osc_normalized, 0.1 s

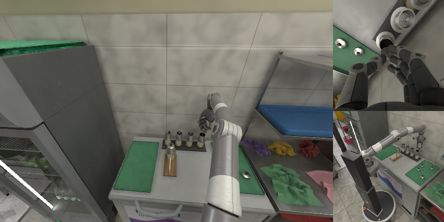R 751 -344 226, 8 3 -100, 94 33 9, 7, tips 0 -17 176, 30 6 177, 0 13 179, -30 9 177. Base. Camera 27 138 901, 83 -17 -53, -20 -98 0

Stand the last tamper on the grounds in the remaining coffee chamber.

[-0.017, 0.046, -0.020, 0.003, 0.016, -0.001, 1.00, 0.000, 0.000, 0.000, 0.000, 0.000, 0.000, 0.000, 0.000, 0.000, 0.000, 0.000, 0.000, 0.000, 0.000, 0.000]
